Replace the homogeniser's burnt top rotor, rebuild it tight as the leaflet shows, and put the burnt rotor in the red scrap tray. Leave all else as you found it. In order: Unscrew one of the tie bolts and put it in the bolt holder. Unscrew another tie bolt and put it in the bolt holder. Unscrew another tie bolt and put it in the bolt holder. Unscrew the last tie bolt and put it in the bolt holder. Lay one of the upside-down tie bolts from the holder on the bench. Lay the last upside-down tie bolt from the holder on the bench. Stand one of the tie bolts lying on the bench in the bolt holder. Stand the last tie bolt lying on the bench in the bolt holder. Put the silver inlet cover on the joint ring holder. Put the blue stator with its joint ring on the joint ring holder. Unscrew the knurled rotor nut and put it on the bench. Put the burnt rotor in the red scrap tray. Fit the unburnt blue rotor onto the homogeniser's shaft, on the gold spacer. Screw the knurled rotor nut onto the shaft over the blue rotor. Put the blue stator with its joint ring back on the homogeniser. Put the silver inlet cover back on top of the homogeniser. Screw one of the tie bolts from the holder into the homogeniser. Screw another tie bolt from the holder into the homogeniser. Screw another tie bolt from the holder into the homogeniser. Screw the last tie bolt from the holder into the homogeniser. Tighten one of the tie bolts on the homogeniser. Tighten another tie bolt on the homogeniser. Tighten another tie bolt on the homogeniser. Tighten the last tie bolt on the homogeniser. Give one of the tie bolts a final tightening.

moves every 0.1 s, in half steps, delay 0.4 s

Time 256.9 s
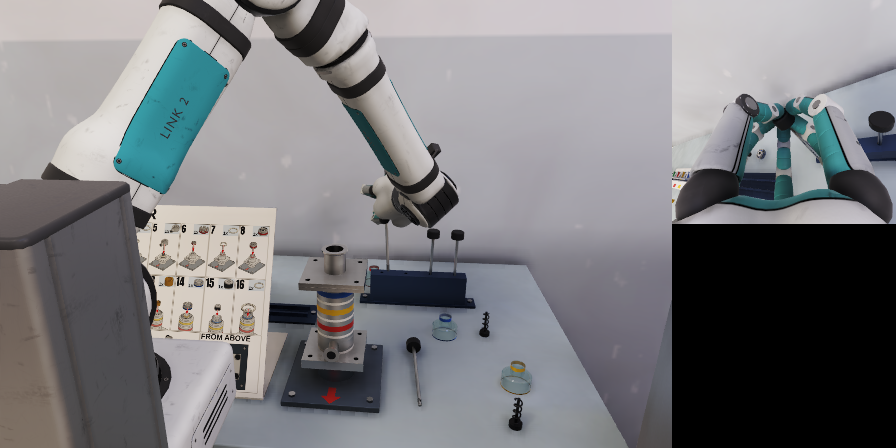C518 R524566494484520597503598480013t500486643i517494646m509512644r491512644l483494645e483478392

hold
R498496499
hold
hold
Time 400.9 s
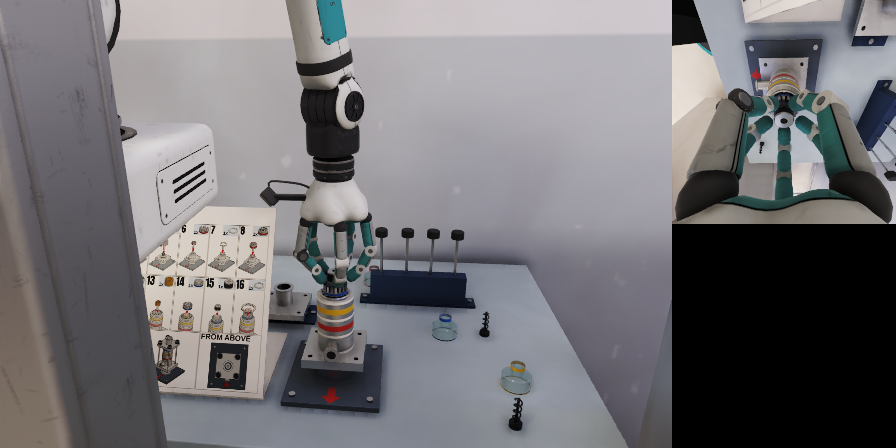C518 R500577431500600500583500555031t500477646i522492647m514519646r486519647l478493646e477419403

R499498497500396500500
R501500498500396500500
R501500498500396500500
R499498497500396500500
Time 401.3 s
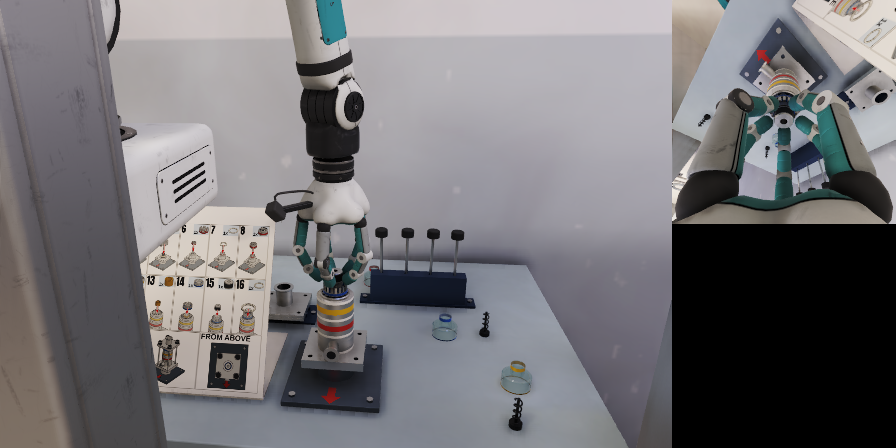C518 R499577431500600500512500599031t500477646i522492647m514519646r486519647l478493646e477419402

R499498497500396500500
R499498497500396500500
R499498497500396500500
R499498497501396498500
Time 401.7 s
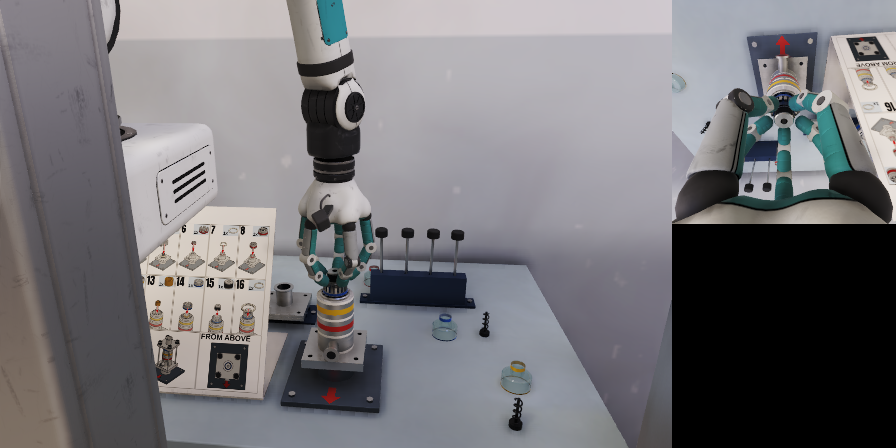C518 R499577431500600500440500580031t500477646i522492647m514519646r486519647l478493646e477419402

R499498497501396498500
R499498497500396500500
R501498498500396500500
R501500498500424500500
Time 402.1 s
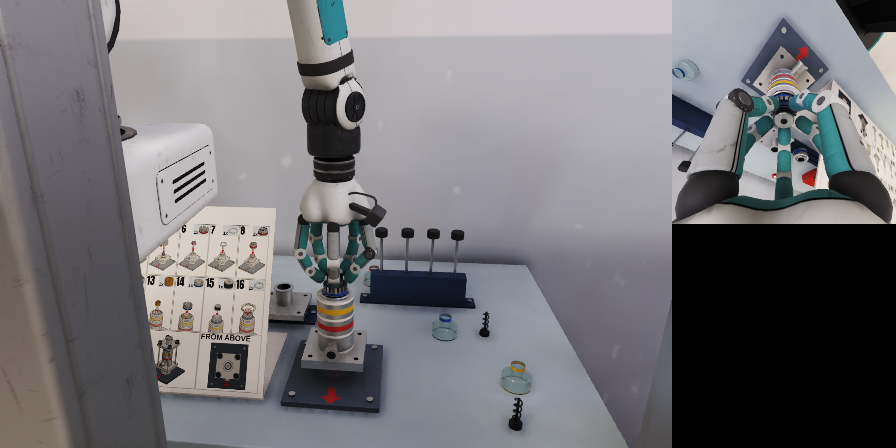C518 R499577431500600500401500515031t500477646i522492647m514519646r486519647l478493646e477419402

R499500497500464500500
hold
hold
hold
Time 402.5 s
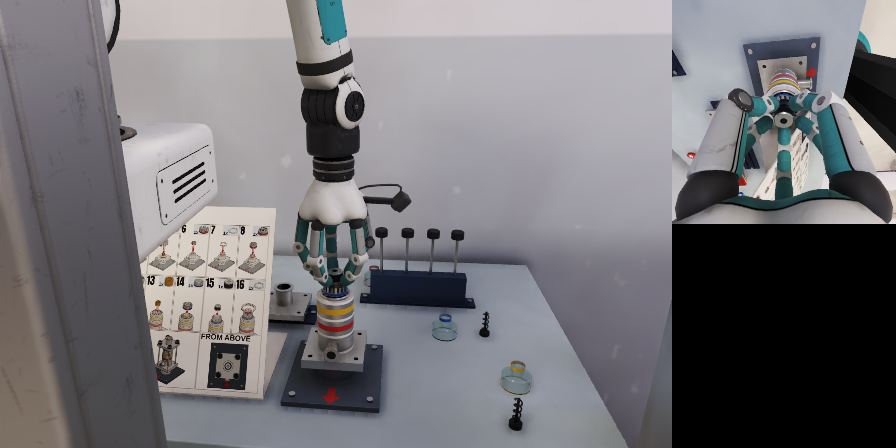C518 R499577431500600500413500450031t500477646i522492647m514519646r486519647l478493646e477419402

R501498498500502500500t500503500i496502500m498497500r502497500l503501500
R501498498500504500500t500504500i495502500m498496500r503496500l504501500
R499498497500504500500t500504500i495502500m497496500r503496500l504501500
R499498497500506500500t500504500i496501500m497496500r502496500l504501500
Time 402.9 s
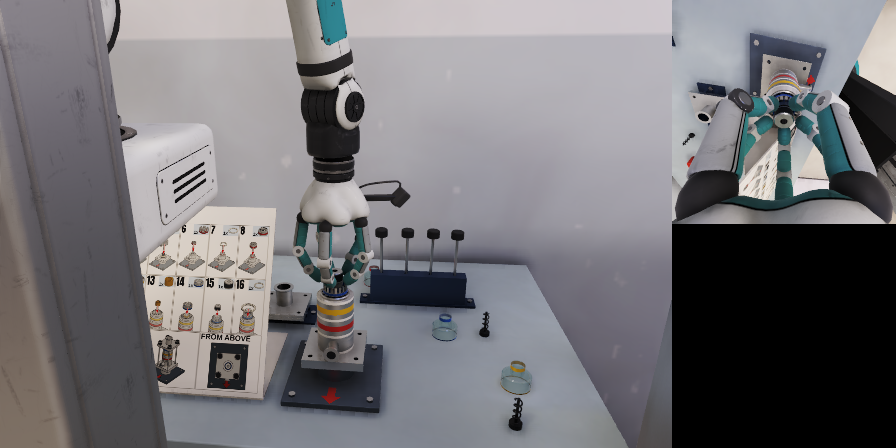C518 R499577431500600500422500437031t500477646i522492647m514519646r486519647l478493646e477419403

R498498499500514500500t500502499i496501498m498497498r502497498l503501498
R499500497500526500500t500507496i489504493m493491494r507491494l511503494
R499500497500556500500t500512493i481506488m489485488r511484488l518506489
R501498498500588500500t500514492i479508486m487483487r512483487l520506487
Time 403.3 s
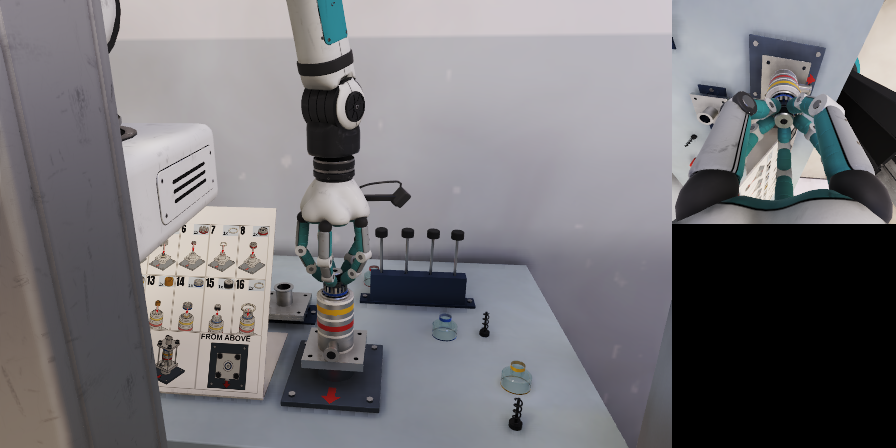C518 R499577431500600500420500439022t500481646i518494647m511515647r489515647l482494647e477419403

R501496498501604498500i480508487m488484488
R501496498501606498500l519504488
R499496497500604500500t500512493r510483488
R499496497500606500500
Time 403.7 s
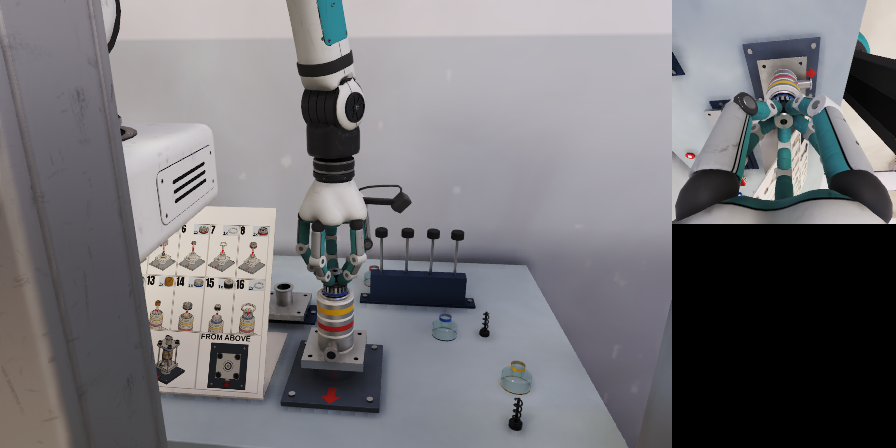C518 R499577431500600500406500466018t500483645i516494646m510513645r491514645l483495645e477419403

R501496498500606500500
R499496497500606500500
R499496497500606500500
R499496497500606500500
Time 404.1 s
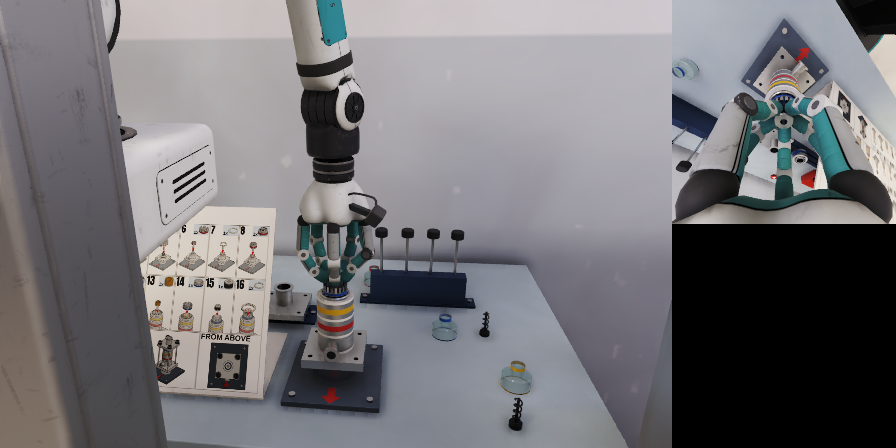C518 R499577431500600500414500551018t500483645i516494646m510514645r491514645l483495645e477419403

R499496497500606500500
R499496497500606500500i481509487l520503488
R499496497500604500500
R499496497501604498500
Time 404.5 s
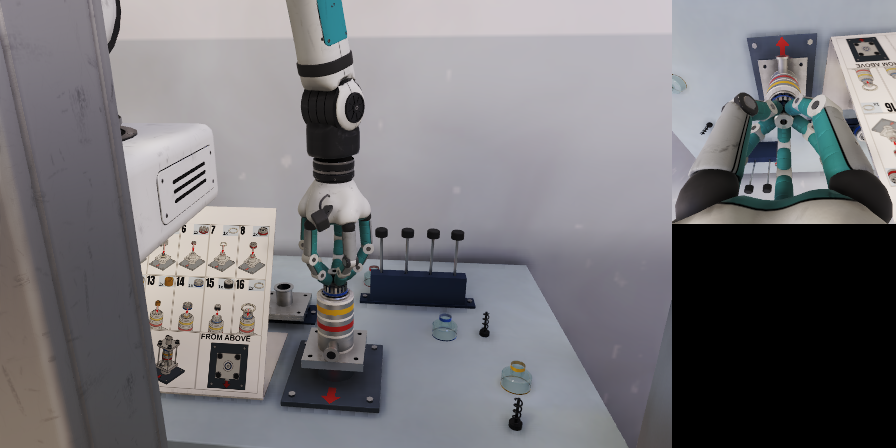C518 R499577431500600500474500597018t500483645i516494646m510514645r491514645l483495645e477419403

R499496497501606498500
R499496497500606500500
R499496497502606501500
R499496497502606501500
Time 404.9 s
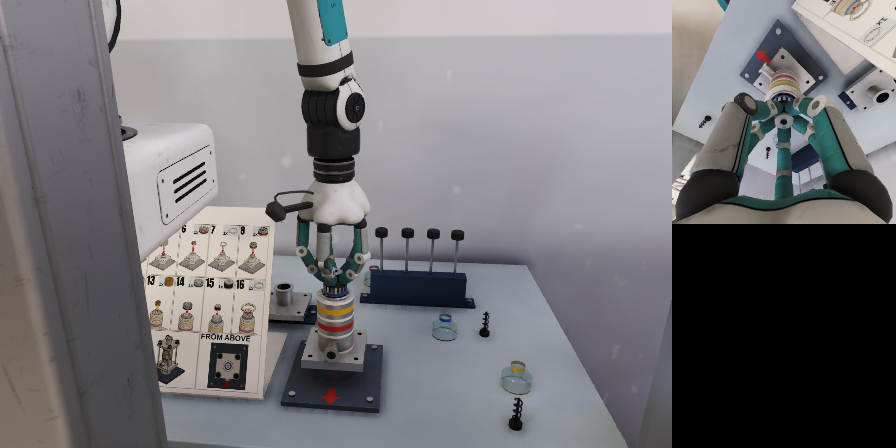C518 R499577431500600500549500587018t500483645i516495646m510514645r490514645l484495645e477419403

R499496497500606500500
R499496497500606500500
R499496497500606500500
R499494497500606500500
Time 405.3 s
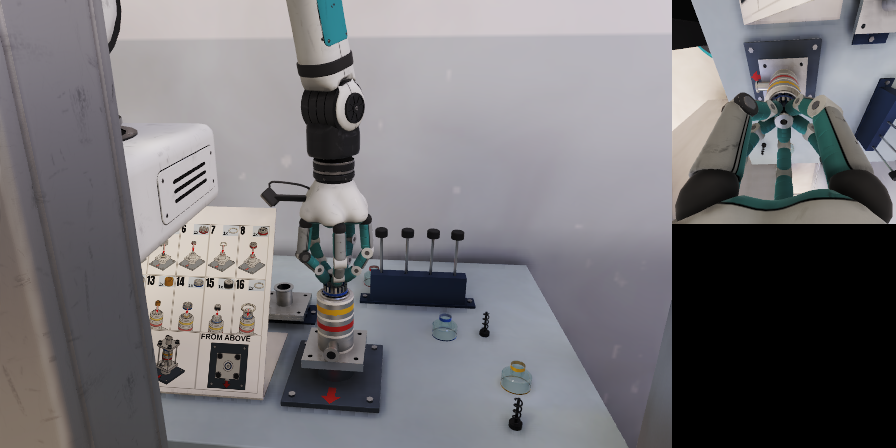C518 R499577431500600500596500527018t500483645i516495646m510514645r490514645l484495645e477419403

R498494499500606500500
R498496499500606500500
R499496497500606500500
R499494497500604500500
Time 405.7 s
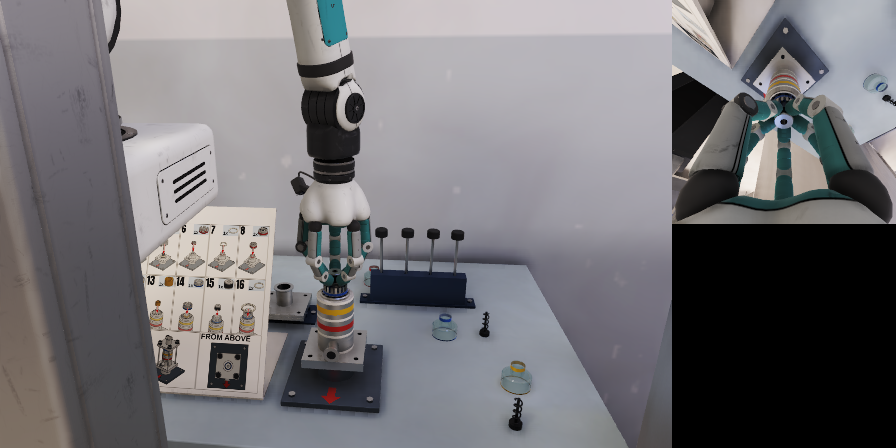C518 R499577431500600500592500460018t500483645i516495646m510514645r490514645l484495645e477419403

R498494499501604498500i481509487m490484488
R498494499501606498500
R499494497500606500500
R501494498500578500500
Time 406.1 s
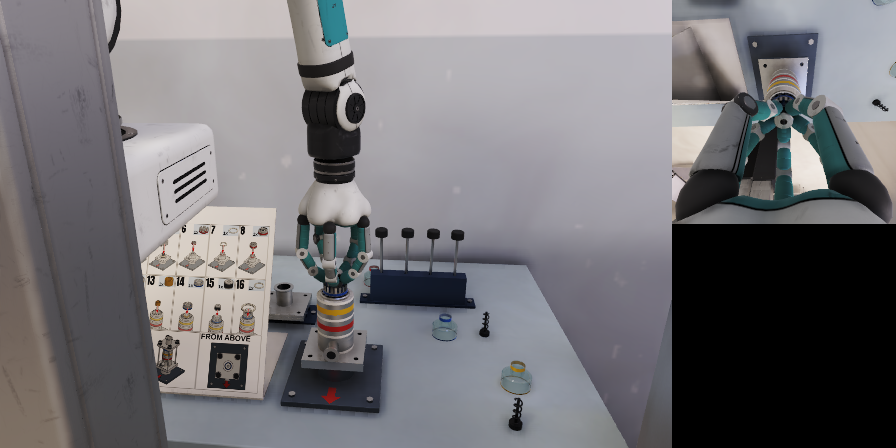C518 R499577431500600500528500404018t500483645i516495646m510514645r490514645l484495645e477419403

R498494499500536500500
R498494499500510500500
hold
hold
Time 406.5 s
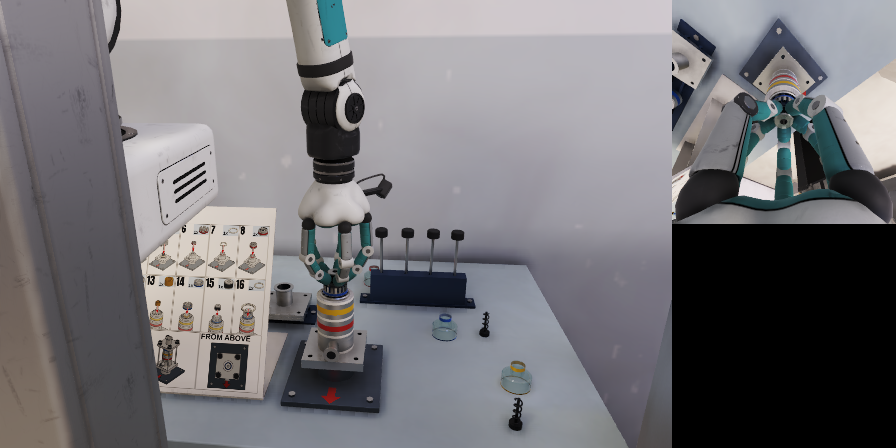C518 R499577431500600500459500409018t500483645i516495646m510514645r490513645l484494645e477419403

Ri482509488m490484489r510485489l519504489
R501494498500498500500t500506497i491504495m495492495r505492495l509502495
R499494497500494500500t500499500i499500500m499500500r500499500l501500500
R498496499500490500500i501500500m500501500r500501500l499500500
R498498499500486500500
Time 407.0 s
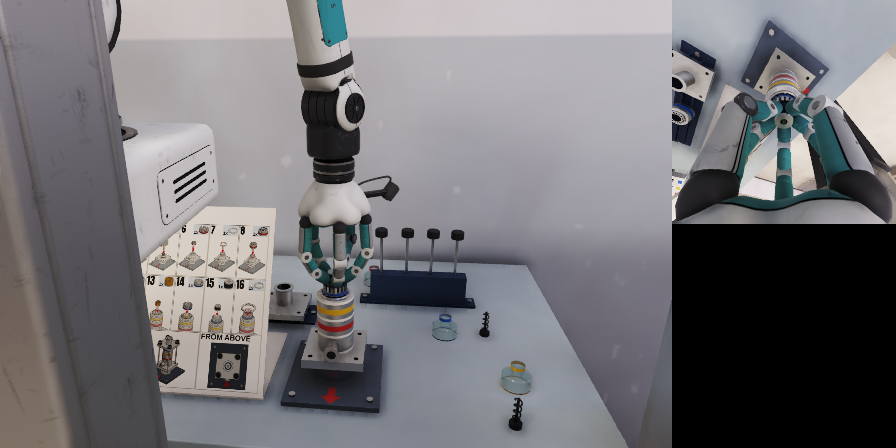C518 R499577431500600500455500411018t500483645i516495646m510514645r490514645l484494645e477419403

R499498497500476500500t500500499i500500499m501500499r500500499l500500499
R499498497500464500500t500499499i501499499m501500499r499501499l499499499
R499498497502436501500t500497500i502499499m502501499r499502499l498499500
R499500497502410501500i502499500
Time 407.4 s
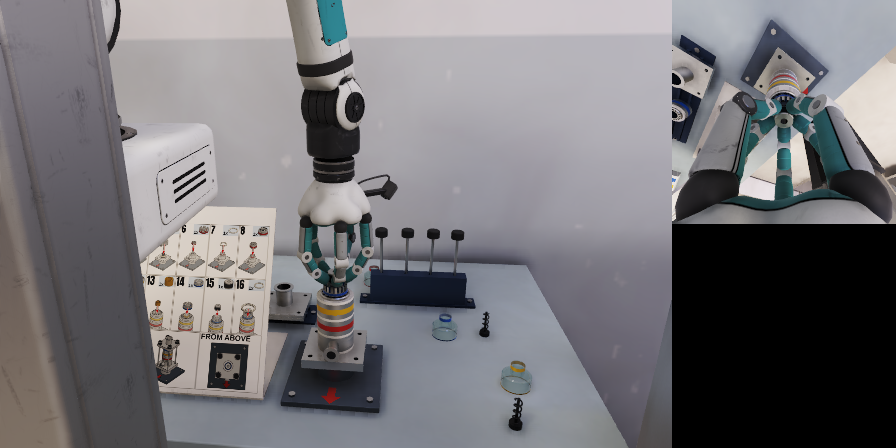C518 R499577431500600500459500409022t500481646i518494647m511516646r489515646l482494646e477419403

R499500497500400500500t500499500i501499500
R499498497500396500500t500499501i502499501m501501501r499502501l498500501
R501498498500396500500t500499501i502499501m501502501r498502501
R501498498500396500500t500498501m501502501l498499501
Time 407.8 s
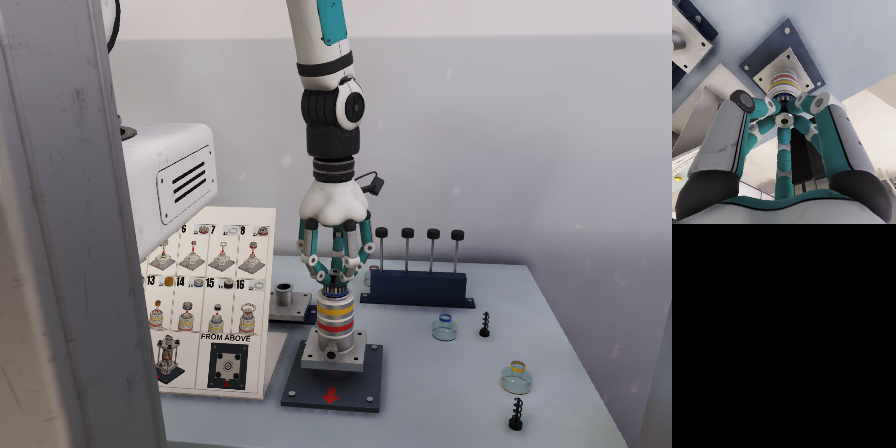C518 R499577431500600500496500400025t500479645i519494645m512516645r488516645l481493645e477419403

R499498497500396500500r499501501
R499498497500396500500i501500501r499501501
R499498497500396500500i501500500l499500500
R499498497502396501500l499500500
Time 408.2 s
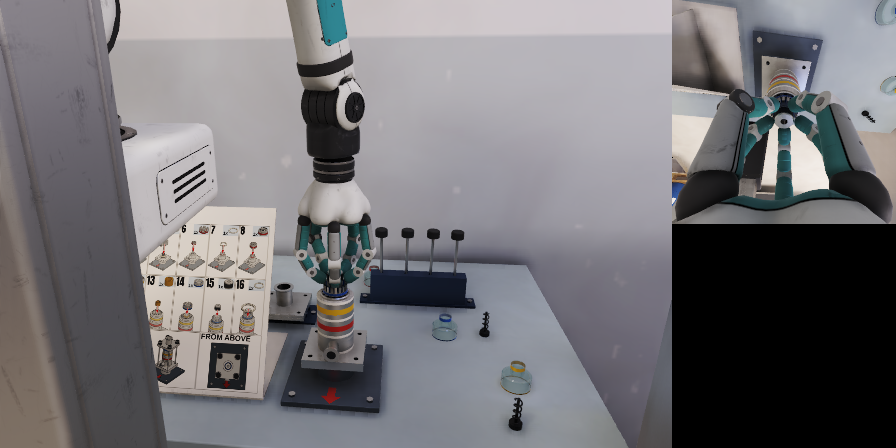C518 R499577431500600500573500431029t500477646i521493646m513518646r487519646l479493646e477419403

R499498497502396501500
R501500498500396500500
R501500498500396500500
R499498497500396500500
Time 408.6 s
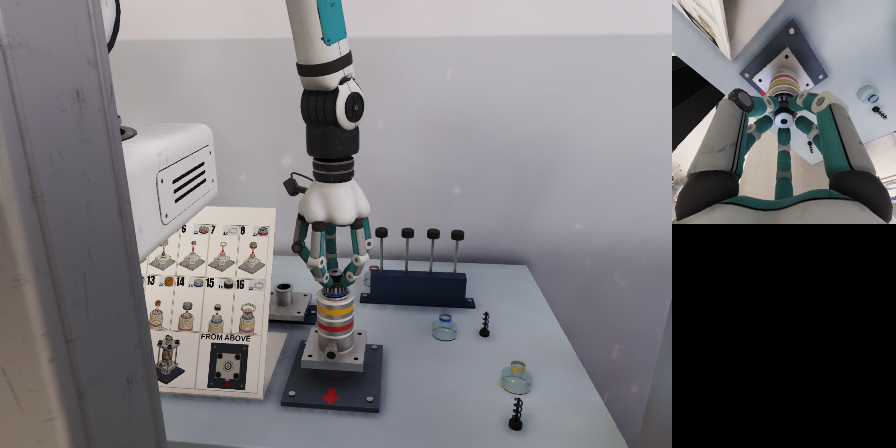C518 R499577431500600500600500501031t500476646i522493647m514519646r486519647l478493646e477419403

R499498497500396500500
R499498497500396500500
R499498497500398500500
R499498497500396500500
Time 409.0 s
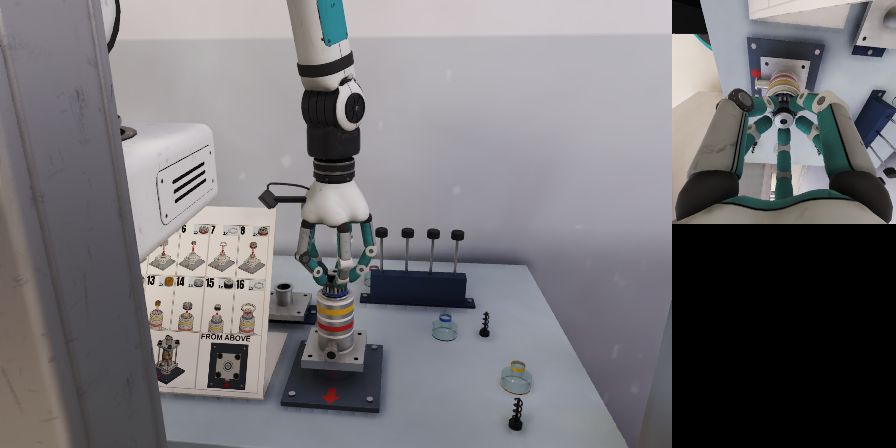C518 R499577431500600500571500571031t500476646i522493646m514519646r486519647l478493647e477419403

R501498498500396500500
R500498500500396500500
R499500497500396500500
R499500497501396498500
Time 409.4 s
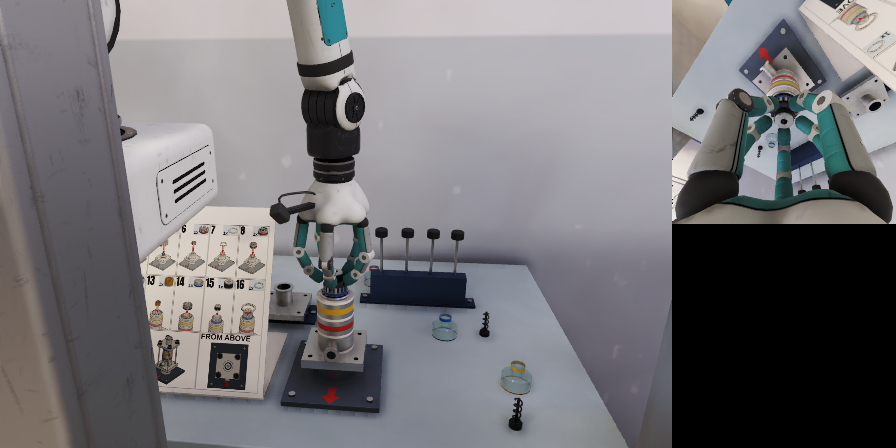C518 R499577431500600500512500599031t500476646i522493646m514519646r486519647l478492647e477419403

R499498497501396498500
R499498497500396500500
R499498497500396500500
R501498498500396500500
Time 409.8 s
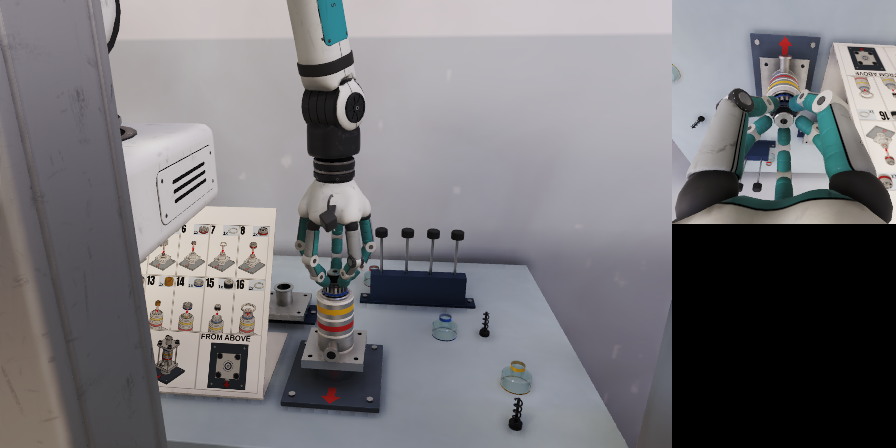C518 R499577431500600500439500579031t500476646i522493646m514519646r486519647l478492647e477419403

R501498498500396500500
R499498497500398500500
R499498497500398500500
R499498497500422500500
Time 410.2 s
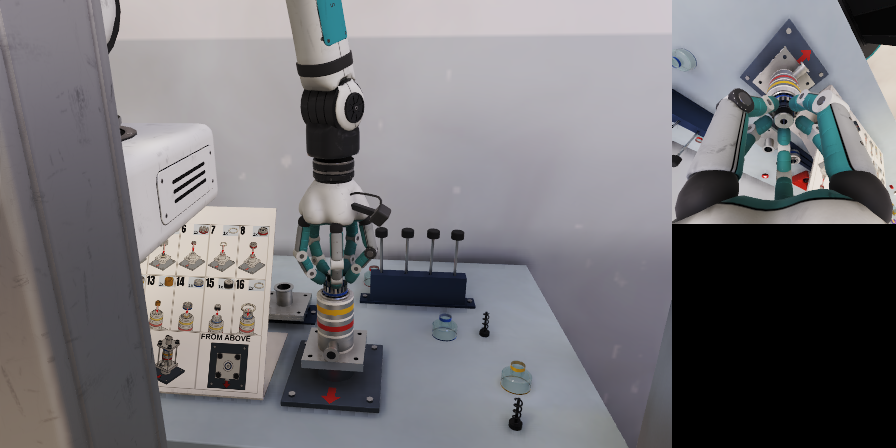C518 R499577431500600500400500505031t500476646i522493646m514519646r486519647l478492647e477419403

R499500497500464500500
hold
hold
hold
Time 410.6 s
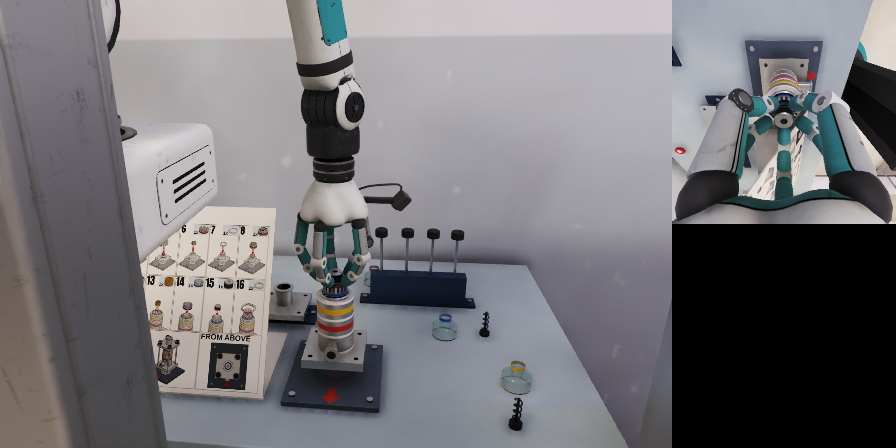C518 R499577431500600500417500444031t500476646i522493646m514519646r486519647l478493647e477419403

Rt500503500i497501500m499498501r502497500l503501500
Rt500504500i496501500m498497501r503496500l504502500
R500498500500504500500t500504500i496501500m497496500r503496500l505502500
R500498500500508500500t500504500i495502500m497496500r503496500l505502500
R499498497500514500500t500502499i496501498m497496498r503496498l504501498
R499498497500526500500t500506496i490503494m493491494r506491494l510503494
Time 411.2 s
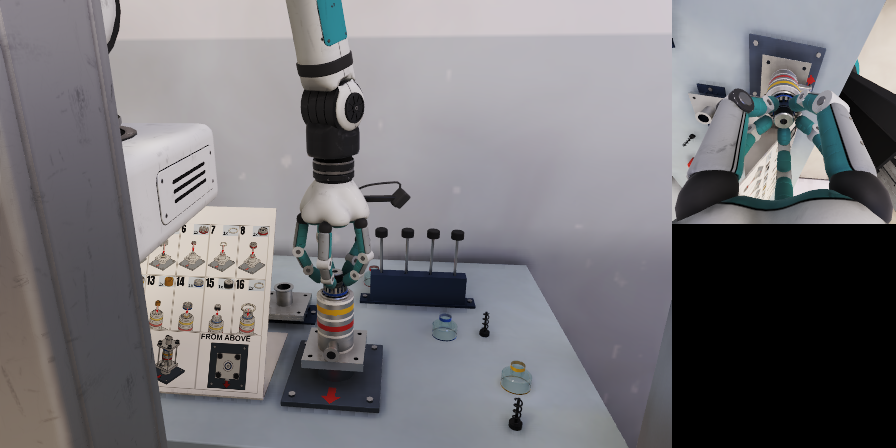C518 R499577431500600500422500437029t500478646i521493647m513518647r487518647l479493647e477419403

R499498497502556501500t500511494i484506490m489486490r510486490l516505490
R501498498502588501500t500510495i487506492m491488492r508488492l514504492
R501496498500602500500t500510495i486506492m491488492r508488492l514504492
R499496497500606500500t500512493i484507489m489485489r510485489l518504489
